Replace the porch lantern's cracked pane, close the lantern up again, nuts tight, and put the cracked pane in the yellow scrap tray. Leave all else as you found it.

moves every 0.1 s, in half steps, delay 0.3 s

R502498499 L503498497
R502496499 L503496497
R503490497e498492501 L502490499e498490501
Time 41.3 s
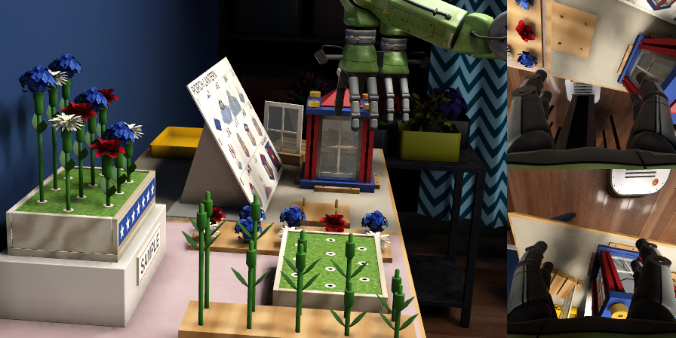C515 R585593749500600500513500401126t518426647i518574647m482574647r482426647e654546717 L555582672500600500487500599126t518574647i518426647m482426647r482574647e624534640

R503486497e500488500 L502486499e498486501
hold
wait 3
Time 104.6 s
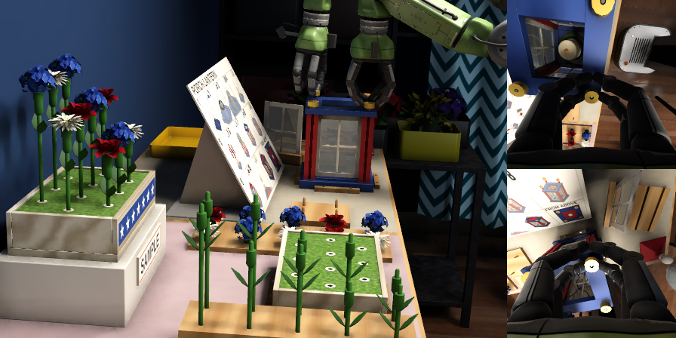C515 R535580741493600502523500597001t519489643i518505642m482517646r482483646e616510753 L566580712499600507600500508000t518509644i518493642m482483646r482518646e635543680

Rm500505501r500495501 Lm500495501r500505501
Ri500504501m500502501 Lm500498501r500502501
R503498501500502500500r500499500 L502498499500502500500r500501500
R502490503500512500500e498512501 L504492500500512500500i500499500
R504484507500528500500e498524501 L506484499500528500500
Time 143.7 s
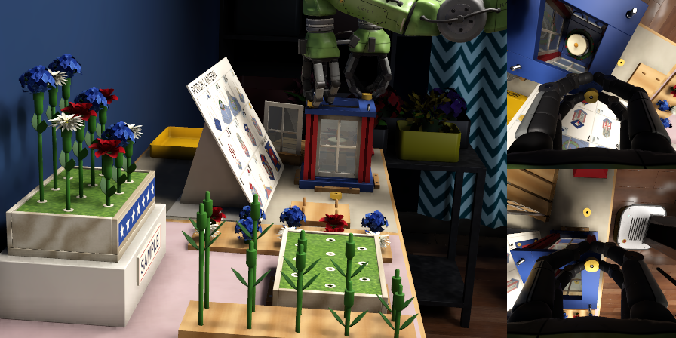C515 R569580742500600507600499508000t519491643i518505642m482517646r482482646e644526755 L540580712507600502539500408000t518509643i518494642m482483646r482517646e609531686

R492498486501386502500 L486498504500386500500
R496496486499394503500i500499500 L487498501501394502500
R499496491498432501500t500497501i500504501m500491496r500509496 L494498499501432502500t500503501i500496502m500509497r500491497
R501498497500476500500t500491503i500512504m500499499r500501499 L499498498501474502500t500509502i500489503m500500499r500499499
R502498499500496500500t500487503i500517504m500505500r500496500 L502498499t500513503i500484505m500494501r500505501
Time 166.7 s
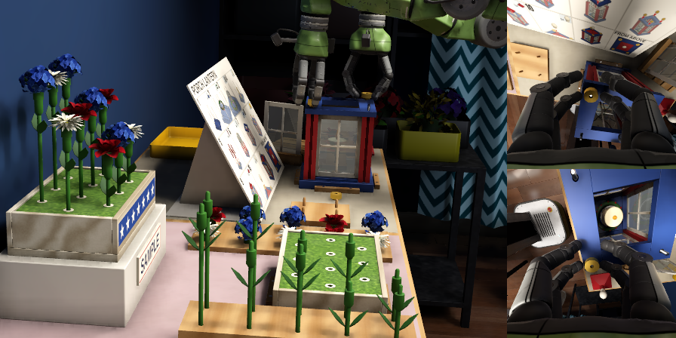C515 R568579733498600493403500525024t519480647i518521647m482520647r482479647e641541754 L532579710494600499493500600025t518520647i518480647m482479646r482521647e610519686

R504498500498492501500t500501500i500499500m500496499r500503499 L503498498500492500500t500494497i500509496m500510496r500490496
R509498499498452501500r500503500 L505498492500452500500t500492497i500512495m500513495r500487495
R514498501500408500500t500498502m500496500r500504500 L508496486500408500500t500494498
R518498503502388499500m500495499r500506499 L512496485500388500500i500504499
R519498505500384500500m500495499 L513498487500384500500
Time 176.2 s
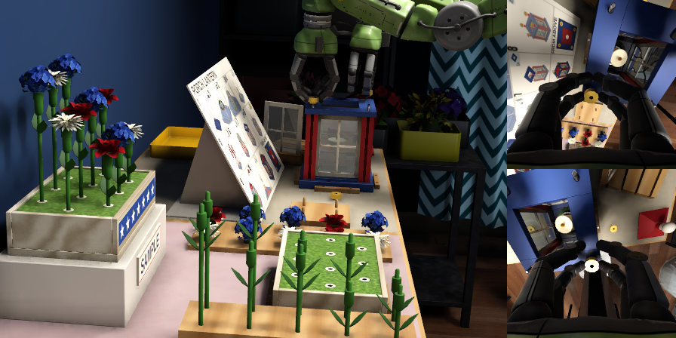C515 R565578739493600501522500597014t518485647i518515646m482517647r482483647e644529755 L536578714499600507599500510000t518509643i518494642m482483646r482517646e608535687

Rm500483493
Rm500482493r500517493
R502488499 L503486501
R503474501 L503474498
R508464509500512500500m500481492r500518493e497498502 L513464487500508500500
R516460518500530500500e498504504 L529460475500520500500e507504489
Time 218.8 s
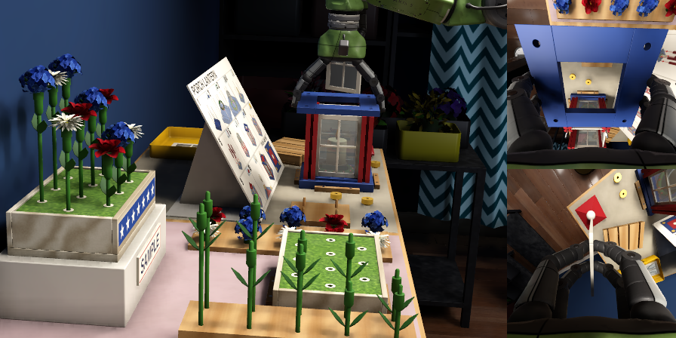C515 R565561798500600500441500420000t519494645i518507646m482507646r482494645e632526777 L546573662499600500400499509126t518583640i518417640m482417640r482583640e622521663

hold
hold
L510494501
hold
R501498497500504500500
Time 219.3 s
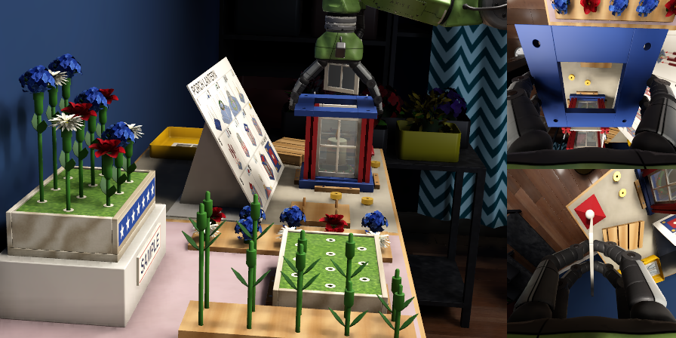C515 R562561797501600500441501420000t519494645i518507646m482507646r482494645e632526777 L544574661500600500400500509126t518583640i518417640m482417640r482583640e622521663

R497494483500514500500 Lt500446508r500437507
R492490465500528500500
R493486446500544500500
R491482433500558500500
R491478424501566502500
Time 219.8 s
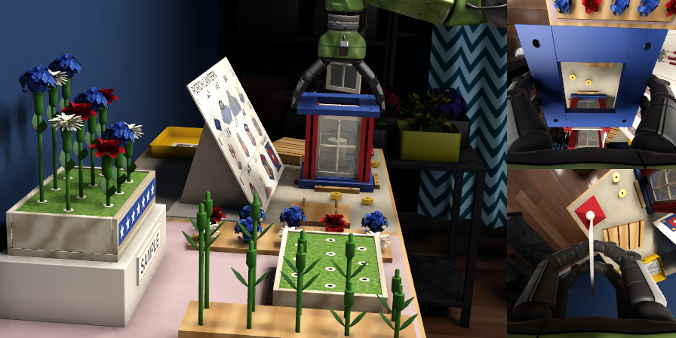C515 R563560795500600500435500424000t519494645i518507646m482507646r482494645e632525775 L545574662500600500400500509126t518583641i518417640m482417640r482583640e622521663

R488476423501568502500
R487478421498568501500
R487480421498566501500
R493484413498554501500
R500486404498542501500
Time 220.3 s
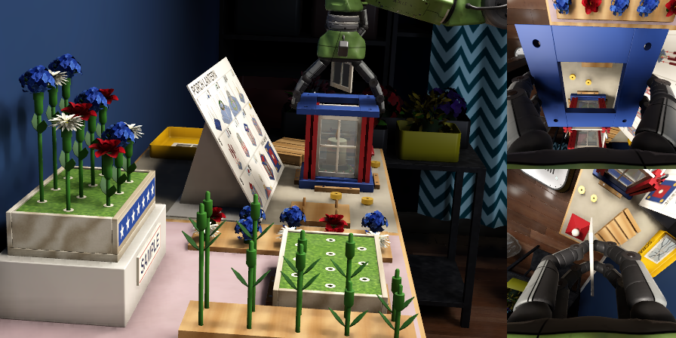C515 R559555777500600501404500471000t519494645i518507646m482507646r482494645e630520767 L545574662500600500400500509126t518583641i518417640m482417640r482583640e622521663

R509492396500524500500e503486458 Le496502500
R516496392
R519498390
R519498394
R523500404
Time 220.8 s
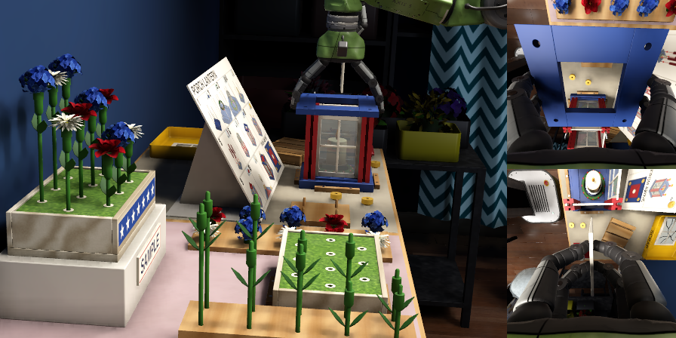C515 R557553754500600501400500508000t519494645i518507646m482507646r482494645e630517759 L545574662500600500400500509126t518583640i518417640m482417640r482583640e622521663

R530502418
R536504445
R538506467497500499500
R532510483
R524512493
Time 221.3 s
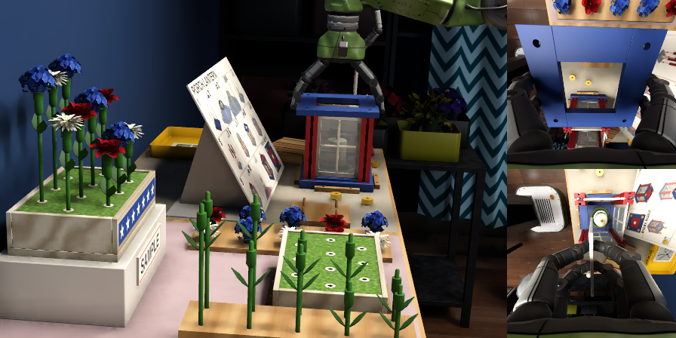C515 R562553726500600501400500509000t519494645i518507646m482507646r482494645e631518748 L545574661500600500400500509126t518583641i518417640m482417640r482583640e622521663

R513508499
Rt500535475i500451453m500451453
hold
hold
hold
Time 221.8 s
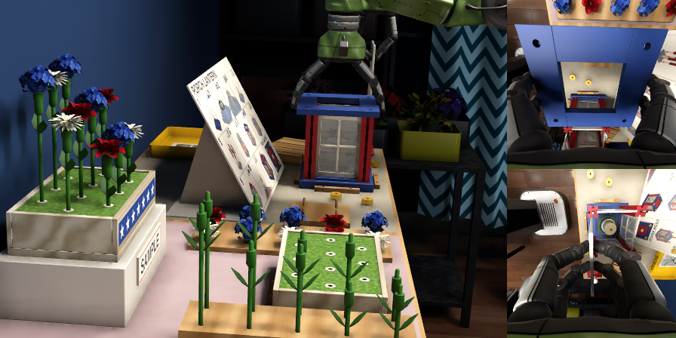C515 R569555721500600500400500508000t519494645i518507646m482507646r482494645e636521747 L545574661500600500400500509126t518583641i518417640m482417640r482583640e622521663

hold
hold
hold
hold
hold
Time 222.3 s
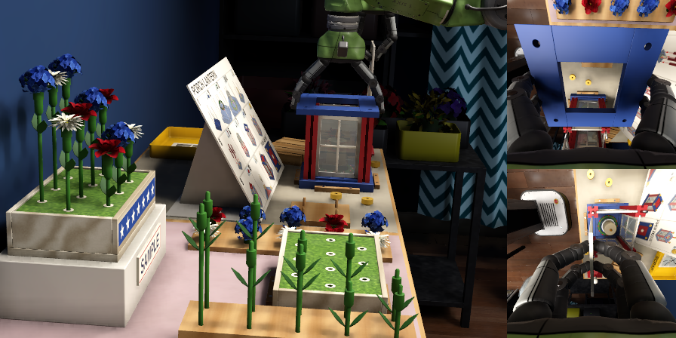C515 R569556721501600500400501509000t519494645i518507646m482507646r482494645e636520747 L545574661500600500400500509126t518583640i518417640m482417640r482583640e622521663

hold
R503498501
R504498502
R505498504
hold
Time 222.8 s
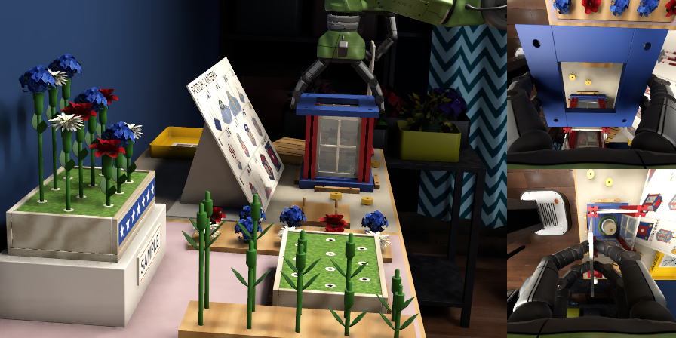C515 R569556721501600500400501509000t519494645i518507646m482507646r482494645e636520747 L545574661500600500400500509126t518583640i518417640m482417640r482583640e622521663

hold
hold
R501500502
R500506500
R496510498498500501500
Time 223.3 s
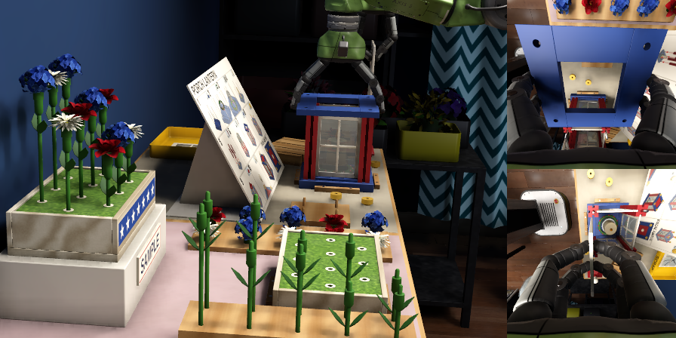C515 R569556721501600500400501509000t519494645i518507646m482507646r482494645e636520747 L545574661500600500400500509126t518583641i518417640m482417640r482583640e622521663

R499510498e496504500
R501508502e500498500 Le497498499
R504508502
R504508502
R503502501
